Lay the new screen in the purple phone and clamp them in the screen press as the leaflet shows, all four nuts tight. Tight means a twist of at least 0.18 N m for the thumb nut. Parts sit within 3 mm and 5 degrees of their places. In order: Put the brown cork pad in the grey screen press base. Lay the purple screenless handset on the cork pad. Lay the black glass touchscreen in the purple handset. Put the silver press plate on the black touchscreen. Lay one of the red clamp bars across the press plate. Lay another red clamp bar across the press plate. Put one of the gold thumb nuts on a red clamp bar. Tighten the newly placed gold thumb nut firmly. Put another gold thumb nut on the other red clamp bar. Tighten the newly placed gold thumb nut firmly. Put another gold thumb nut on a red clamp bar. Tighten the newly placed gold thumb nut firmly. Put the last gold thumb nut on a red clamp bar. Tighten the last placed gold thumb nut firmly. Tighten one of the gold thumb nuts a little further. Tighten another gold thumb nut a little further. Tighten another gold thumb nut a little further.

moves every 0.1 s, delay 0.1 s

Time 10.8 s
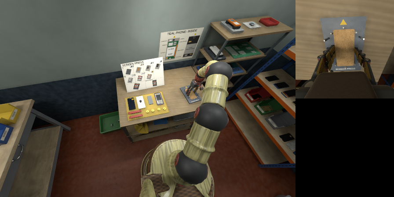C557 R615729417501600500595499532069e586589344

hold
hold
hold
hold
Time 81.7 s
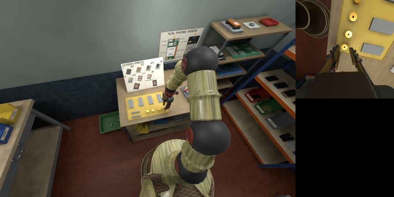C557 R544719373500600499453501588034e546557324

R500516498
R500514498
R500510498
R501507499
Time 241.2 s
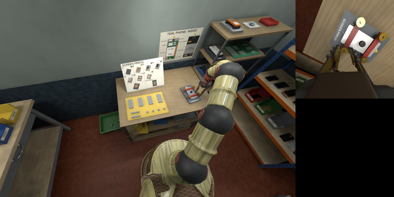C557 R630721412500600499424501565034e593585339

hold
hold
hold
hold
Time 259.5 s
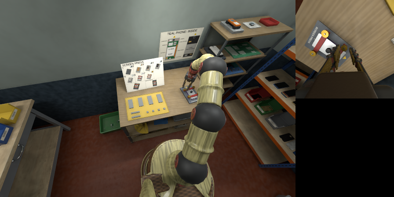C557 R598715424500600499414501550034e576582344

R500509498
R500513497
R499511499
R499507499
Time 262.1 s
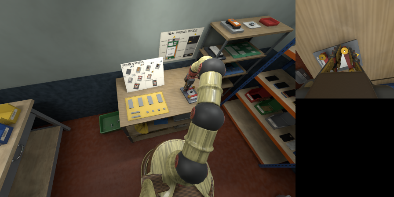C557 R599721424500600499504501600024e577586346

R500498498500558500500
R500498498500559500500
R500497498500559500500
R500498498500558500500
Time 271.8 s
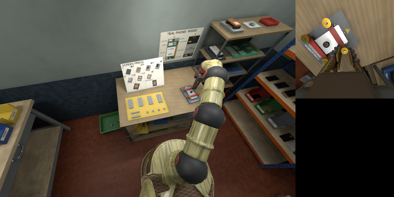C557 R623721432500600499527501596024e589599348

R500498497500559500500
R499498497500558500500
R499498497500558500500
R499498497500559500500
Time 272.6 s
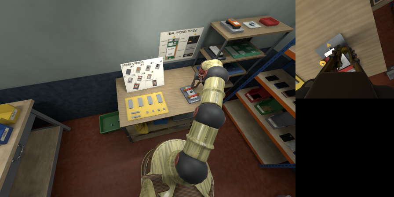C557 R623721432500600499595500470024e589599348

R499498497499559500500
R499498498500559500500
R500498498500559500500
R500498497500559500500
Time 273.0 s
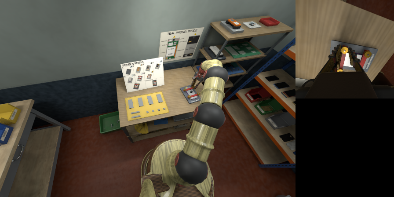C557 R623721432500600499545499411024e589599348

R500498497500560500500
R500498497500548499500
R500498497500527499500
Re501505507
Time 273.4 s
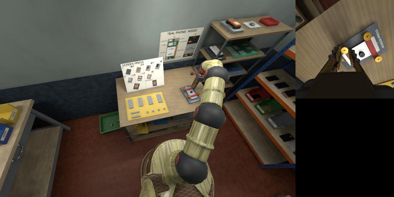C557 R623721432499600499472499404025e589599347

R499498498499502500500
hold
hold
R499498498500522500500
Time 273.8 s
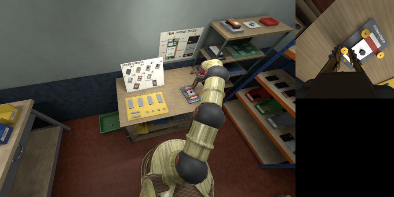C557 R623721432500600499465499406024e589598348

R499498498500544500500
R499498498500557500500
R499498498500555500500
R499498497499537500500
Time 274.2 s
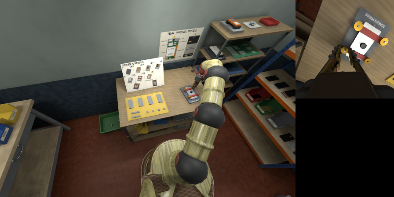C557 R623721432500600499427499432025e589598348

R498498499500516500500
hold
R499498498500501500500
hold
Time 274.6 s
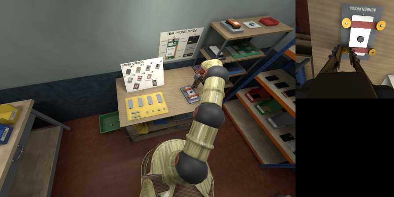C557 R623721432500600499409499458024e589598348

hold
R499498498500501500510
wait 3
R499498499
hold
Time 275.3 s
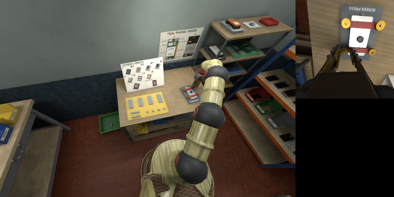C557 R623721432500600499409499459034e589598348

hold
hold
R499489499
R499482499500498500500
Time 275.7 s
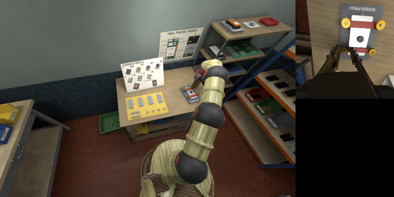C557 R623721432500600499409499459034e589598348

R498480497500486500500
R495488492500473500500
R494493491500463500500
R493495490500459500500
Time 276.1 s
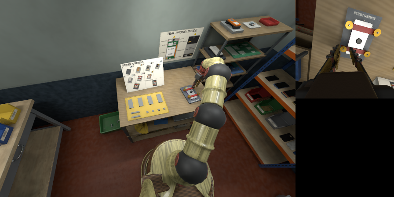C557 R622716431500600499421499438034e588594347

R493496489500455500500
R493496489500453500500
R493497489500451500500
R493498489500449500500
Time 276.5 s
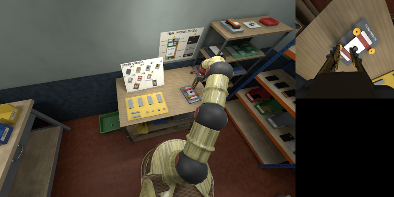C557 R619715427500600499472499404034e587589345

R494498489500447500500
R494497489500446500500
R493497488500445500500
R493497489500444500500
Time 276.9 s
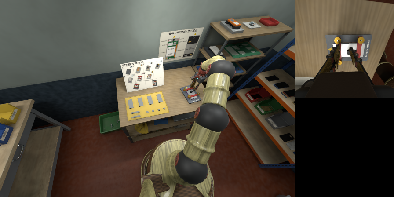C557 R617715423500600499544499410034e586586343

R493498489499443500500
R493498489500442499500
R493499489500442500500
R493498489500442500500
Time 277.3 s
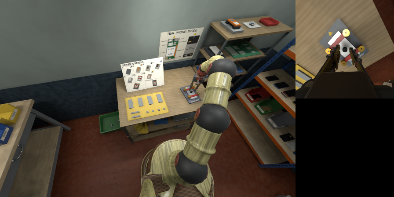C557 R615715419500600499595499468034e584582341

R494497489500442500500
R493498489500442500500
R493498489500442500500
R493499488500443500500
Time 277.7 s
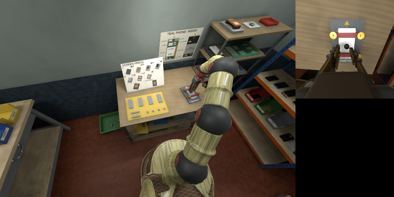C557 R612715415500600499589500546034e583579339

R493498489500444500500
R494497490500445500500
R493498489500446500500
R493498489500447500500
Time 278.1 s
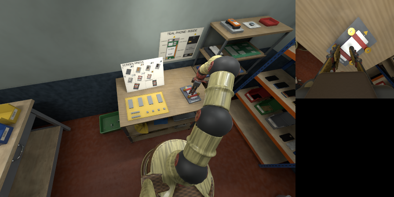C557 R610715411500600499531501595034e582577338

R493498488500449500500
R493498489500451500500
R493497489500454500500
R493499489500456500500
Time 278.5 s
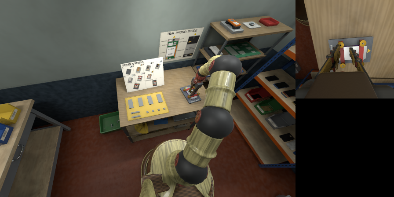C557 R608714407500600499463500593034e581574336

R493498489500458500500
R494498490500462500500
R496498493500476500500
R498498497500490500500
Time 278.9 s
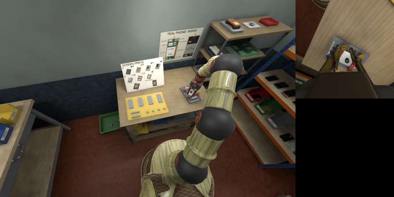C557 R606715403500600499420500560034e580572334

hold
R499498499
hold
R499500498
R499504498
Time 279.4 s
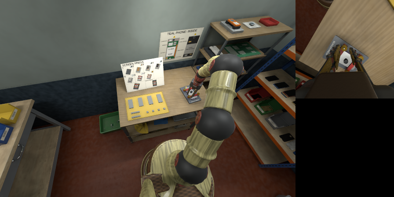C557 R605715403500600499418500557034e580571334

R499508498
R500509499
R500509499
R499509498
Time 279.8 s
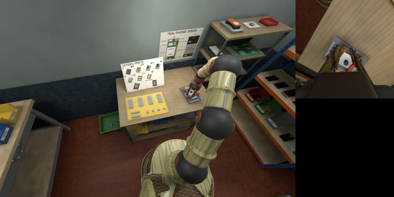C557 R605718403500600499418500557034e580573335

R499506498
R499502499
Re501500506
hold
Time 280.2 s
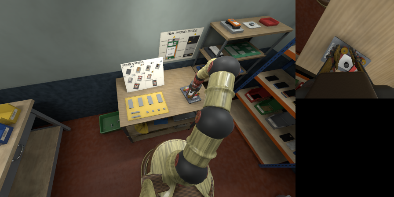C557 R605721403500600499418500557034e581575336

hold
hold
R499498498500500500481
hold
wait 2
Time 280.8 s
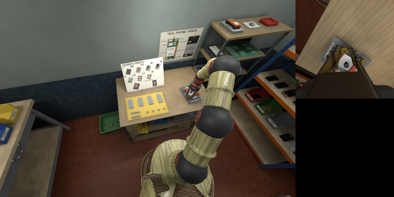C557 R605721403500600499418500557034e581575336

hold
hold
hold
hold
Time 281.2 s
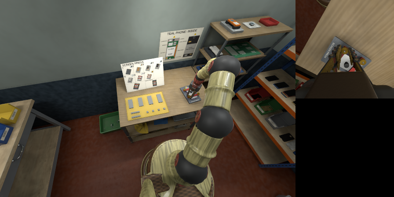C557 R605721403500600499418500557025e581575336

hold
hold
R499498500501503500500
R499498500500522500500
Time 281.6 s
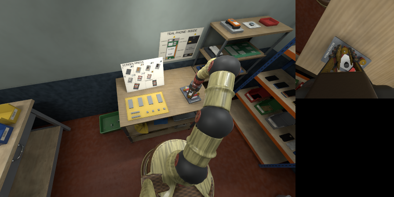C557 R605721403500600499418500557024e581575336

R499498500500543500500
R500498500500556500500
R500498500500559499500
R500498499500559499500
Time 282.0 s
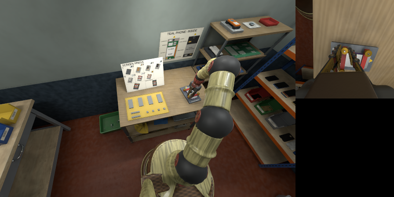C557 R605721403499600499462501592024e581575337

R500498499500558500500
R500498499500558500500
R500498499500559500500
R500498498500559499500
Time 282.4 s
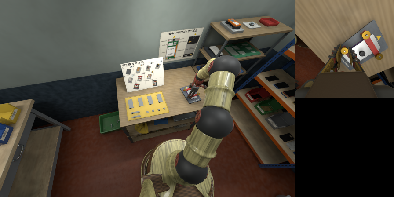C557 R606721403500600499540501592024e581575336

R500498498500559499500
R500498498500559500500
R500498497500559500500
R500498497500559500500
